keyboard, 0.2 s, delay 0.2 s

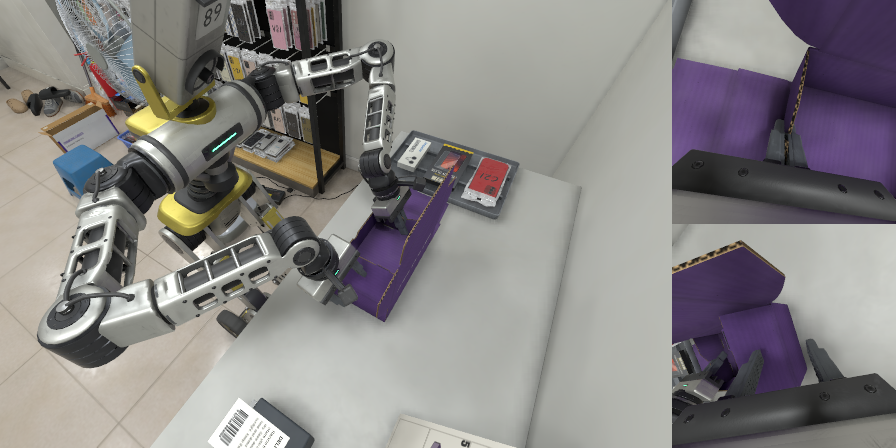R 3 578 298, 39 91 11, -59 34 -74, 60. L 153 683 519, 40 88 -26, -54 0 -84, 2. Base. Camera 702, -3 78 62, 100 4 0

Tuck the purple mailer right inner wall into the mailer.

R> d8 f11 w8 k7 q1 j3 z3 L> x2
